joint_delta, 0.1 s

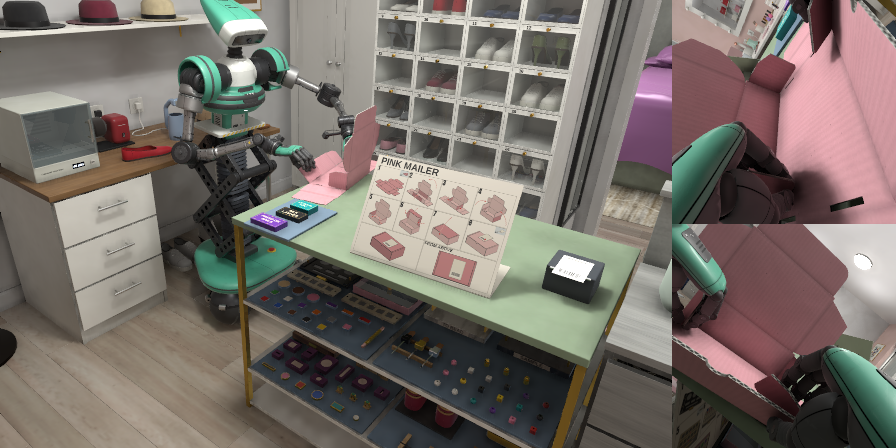R joints 5 22 -23 118 -11 -38 31, 537 -104 892, 61 13 -78, 77 17 62, 21, tips 16 35 124, 21 77 125, 4 64 126, -12 62 121, -28 67 110. L joints 66 39 -73 84 61 -31 -20, 632 86 866, 43 1 -90, -47 86 -22, 0, tips 10 -40 122, 17 -53 124, 4 -52 125, -13 -52 122, -29 -53 110. Torso joints 263. Base. Camera 1798 -1555 1594, -55 71 -44, 79 62 3

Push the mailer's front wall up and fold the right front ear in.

R504500499497502499499479t501515494i500492499m500493498r500504500l500501500 L492495495488507506495500t509470485i503516493m501508496r501506498l502503499 B500500500
